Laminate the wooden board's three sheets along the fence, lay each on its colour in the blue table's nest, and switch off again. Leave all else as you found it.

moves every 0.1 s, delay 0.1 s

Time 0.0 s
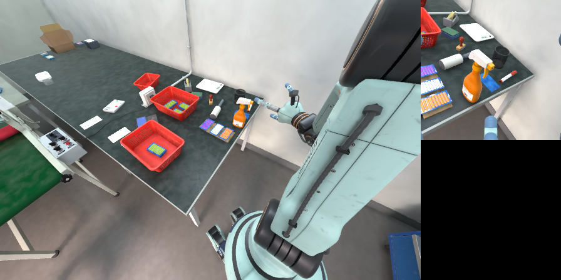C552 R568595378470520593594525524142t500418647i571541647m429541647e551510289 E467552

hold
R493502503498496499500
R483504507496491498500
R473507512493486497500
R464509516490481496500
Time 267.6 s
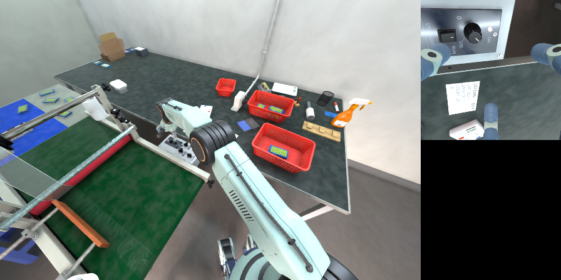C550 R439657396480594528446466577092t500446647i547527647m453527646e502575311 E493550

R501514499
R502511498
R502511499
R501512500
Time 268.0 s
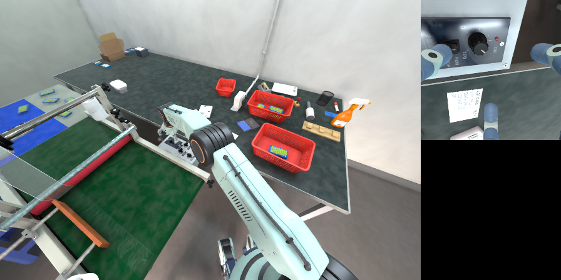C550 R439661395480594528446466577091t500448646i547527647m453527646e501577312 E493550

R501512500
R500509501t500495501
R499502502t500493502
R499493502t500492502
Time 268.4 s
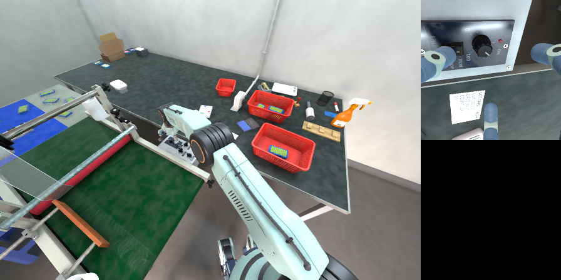C550 R440662395481594527446467578089t500451646i547527647m453527646e502578312 E493550

R500484501t500492501
R500478501t500498500
R500479500t500502499
R500484500
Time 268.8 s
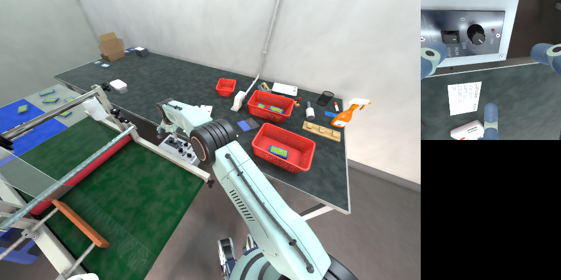C550 R440656395480594528446466577094t500443647i547527647m453527646e502573311 E493550

R500491501
hold
R500500500
hold
R500500499499501500500t500506500i495497500m505497500
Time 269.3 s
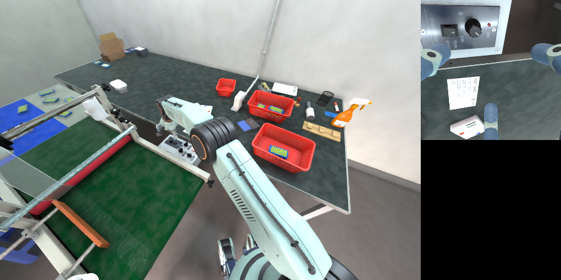C550 R440652395480594528446466577092t500446646i547527647m453527646e503571310 E493550

R505500493497505499500t500512500i490494500m511494500
R510500487496510499500t500512500i490494500m511494500
R513499483495513499500t500512500i490494500m510494500
R514499481493514498500t500511500i490494500m510494500
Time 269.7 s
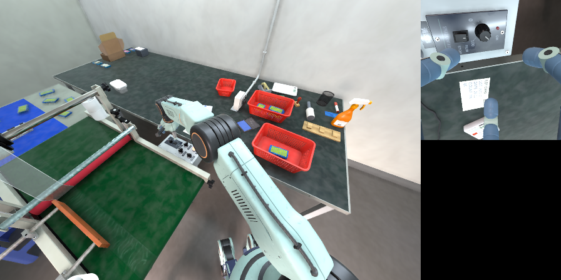C550 R443652391484595526454469584071t500457646i538522647m463522646e504568309 E493550

R514499481493514498500t500512500i490494500m510494500
R514500481493514498500t500504500i496497500m504498500
R514500481493514498500t500505499i493496498m506496498
R514500482493514498500t500504500i496498500m504498500
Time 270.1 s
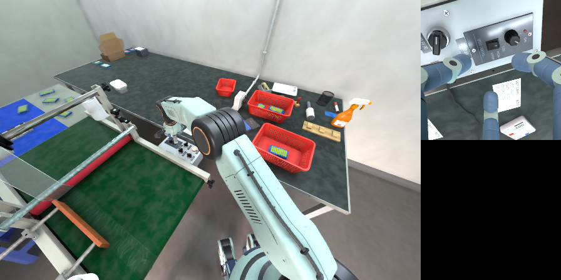C550 R449652382491598518473480594049t500468646i529516647m472517646e505561307 E493550

R514500482493514498500t500505499i494497498m506497499
R514499482493514498500t500510497i488493496m512493496
R515500481493514498500t500501500i498499500m502499500
R515500481493515499500t500506499i493496498m507496498
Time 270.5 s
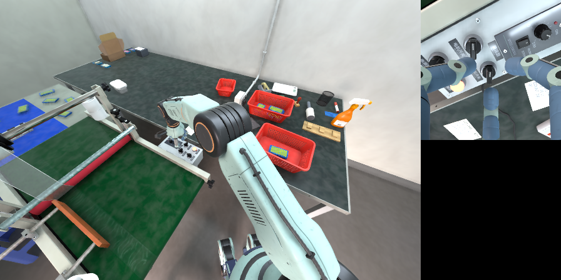C550 R456652374497599510493490599030t500476644i520511644m481511644e507556305 E493550

R517502481493515499500t500495502i505503503m494503503
R519504481494514498500
R521511483496512499500
R521516486498510500500
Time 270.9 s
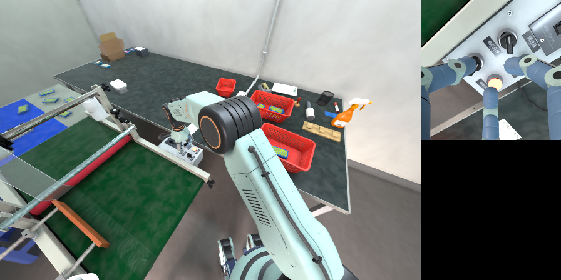C550 R463653366500600501515499599037t500473646i522513646m477513646e510551304 E493550

R514519491499506500500
R504518497
R500518499
R500515500
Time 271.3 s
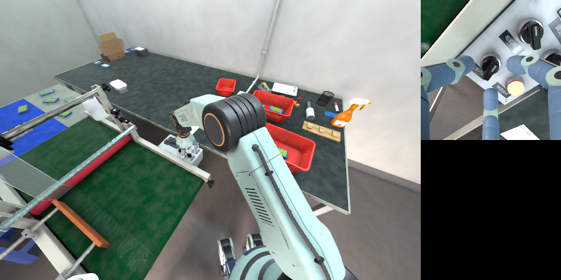C550 R468661362499600500523500597040t500472646i524514647m476514647e512550304 E493550

R500509500
hold
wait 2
Rt500504500i495497500m505498500
hold
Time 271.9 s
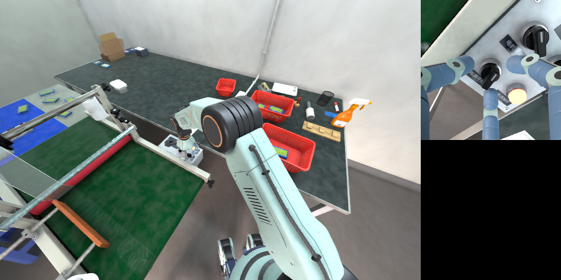C550 R468664362500600500522500597040t500472646i524514647m476514647e511552305 E493550

Rt500504500m505497500
Rt500504500i495497500m505497500
Rt500504500i495497500m502498500
Rt500504501i495497500m500500499
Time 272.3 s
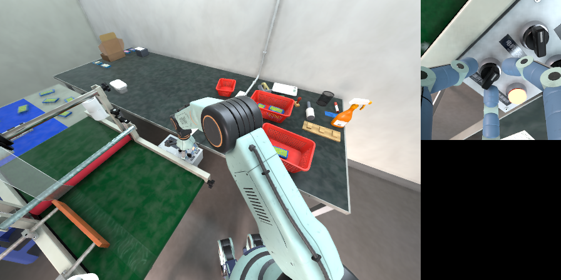C550 R468664362500600500522500597029t500477646i519511647m480512647e511552305 E493550

Rt500504500i495497499m499500499
Rt500505500i499500499
Rt500506500
Rt500505500
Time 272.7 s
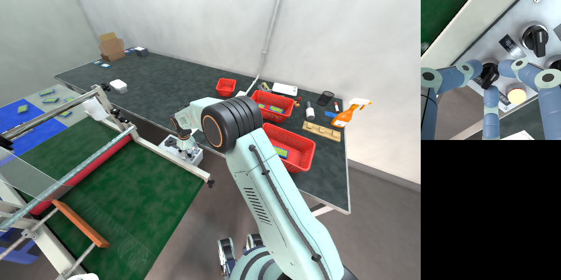C550 R468664363499600500522500597024t500482647i515509647m480512647e511552305 E493550

Rt500505500
Rt500505500
Rt500505500i500499500
Rt500505500
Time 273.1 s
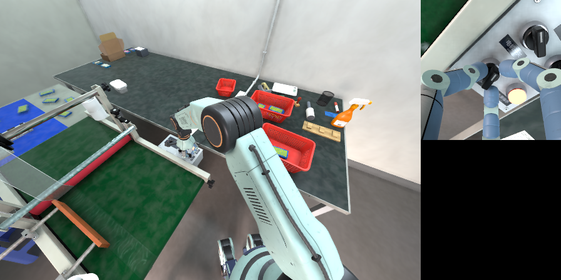C550 R468664362500600500522500597020t500488647i516510647m480512647e511552305 E493550

Rt500506500
Rt500506497i493496497m507496497
Rt500517489i477487486m522486488
Rt500527479i465481472m535479474
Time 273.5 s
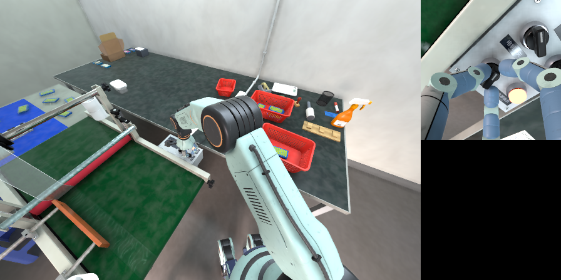C550 R468664362499600500522500597018t500492648i516509647m480513647e511552305 E493550

R501500501500495500500t500530476i463480467m533477472
R501500501500485500500t500531476i464484469m520477481
R503500501500475500500t501531475i467490474m506477490
R504499503501467500500t500529478i469493476m506482491
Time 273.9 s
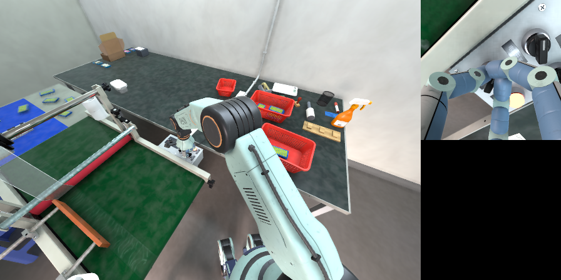C550 R468664362500600499512501599003t500495645i509495640m509510633e512552306 E493550

R503499504501463500500
R502499504501462500500
R501499505501463500500t500531477i467493474m506481489
R500499506501465501500t500532477i467493474m506481489
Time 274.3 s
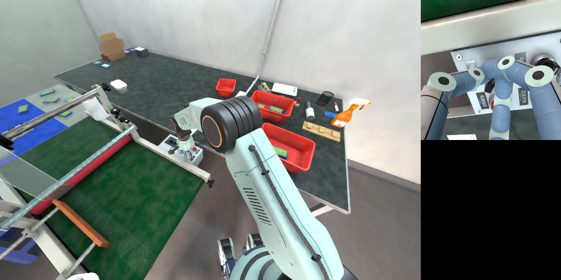C550 R468664361500600499460501592005t500494645i510494641m511509633e511552306 E493550

R499499506501468501500
R499500507501473501500t500532476
R498500508501481501500i466493473m507483488
R497500508t500498501i498512506m482497513
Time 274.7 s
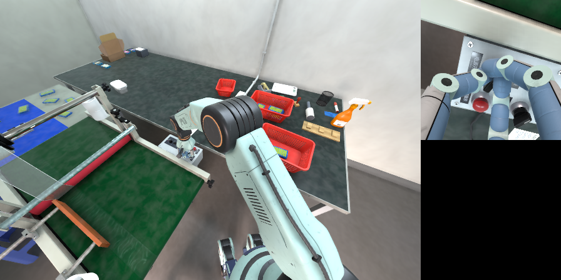C550 R469664361500600499426501567004t500496646i510492641m511507634e511552306 E493550

hold
Ri496511505m483497512
R500503504501499500500i492509502m487497510
hold
